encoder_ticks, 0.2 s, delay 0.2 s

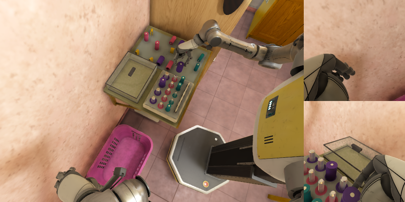R joints -12 34 1 125 52 -70 7, 441 -339 154, -9 33 -94, 97 24 0, 18, tips 14 26 134, 17 73 135, 7 47 72, -11 44 63. L joints 24 49 -11 129 41 -98 41, 579 344 380, 0 0 -100, -100 0 0, 104, tips 9 10 133, 25 -112 135, 6 -113 135, -11 -113 131. Torso joints 910. Base. Camera 426 245 950, 10 -36 -93, -93 -35 3
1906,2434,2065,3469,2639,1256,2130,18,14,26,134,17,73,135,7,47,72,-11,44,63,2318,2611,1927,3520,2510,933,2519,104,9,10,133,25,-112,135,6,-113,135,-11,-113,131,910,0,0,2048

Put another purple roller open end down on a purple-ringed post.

2005,2396,2002,3468,2547,1207,2231,3,15,41,131,19,58,131,7,48,68,-11,46,60,2317,2611,1928,3522,2511,933,2519,104,9,10,133,25,-112,135,6,-113,135,-11,-113,131,910,0,0,2048
